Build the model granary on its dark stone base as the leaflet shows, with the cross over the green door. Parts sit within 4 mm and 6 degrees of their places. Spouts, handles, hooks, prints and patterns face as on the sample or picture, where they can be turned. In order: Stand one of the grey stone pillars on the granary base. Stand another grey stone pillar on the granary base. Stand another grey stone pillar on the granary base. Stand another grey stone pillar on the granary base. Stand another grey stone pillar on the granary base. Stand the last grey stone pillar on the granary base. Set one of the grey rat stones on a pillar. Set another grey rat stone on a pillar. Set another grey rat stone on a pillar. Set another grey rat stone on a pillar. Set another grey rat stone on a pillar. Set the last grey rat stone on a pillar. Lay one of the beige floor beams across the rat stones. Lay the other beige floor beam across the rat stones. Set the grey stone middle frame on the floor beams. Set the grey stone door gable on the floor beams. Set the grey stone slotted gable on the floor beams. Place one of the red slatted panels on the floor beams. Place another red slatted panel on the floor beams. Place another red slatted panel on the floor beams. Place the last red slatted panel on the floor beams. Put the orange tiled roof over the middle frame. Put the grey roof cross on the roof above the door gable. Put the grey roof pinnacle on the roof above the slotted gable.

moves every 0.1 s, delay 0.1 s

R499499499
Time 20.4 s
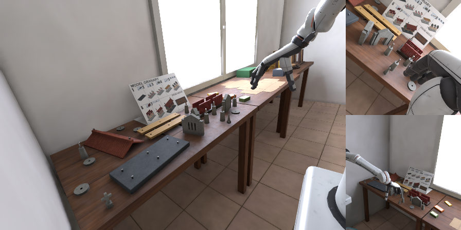C522 R611561446500600499424500565136t521485675i530648677m506649678r482650673l460647646e603461340

R495494497
R489486493
R478484487
R466488480
R458493475
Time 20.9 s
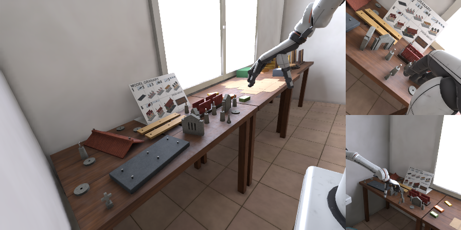C522 R604556443500600499424500565136t521484675i530648677m506649678r482650673l460647646e600458335

R455496474
R454497474
R456497474
R455497474
R455497474
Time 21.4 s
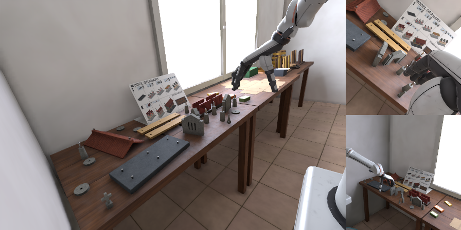C522 R580554429501600500424501565136t521484675i530648677m506649678r482650673l460647646e590452319

R454497473
R455497474
R455497474
R455497474
R455497474
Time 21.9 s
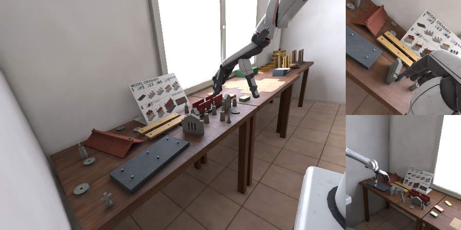C522 R555553415501600499424501565136t521484675i530648677m506649678r482650673l460647646e585450303

R455497474
R455497474
R456497475
R456497475
R456497474
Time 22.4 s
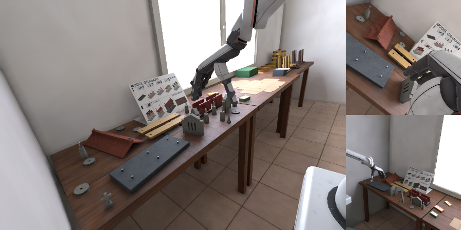C522 R530552401501600499424501565136t521484675i530648677m506649678r482650673l460647646e587450293

R455496474
R455497475
R456498475
R456498475
R455497474
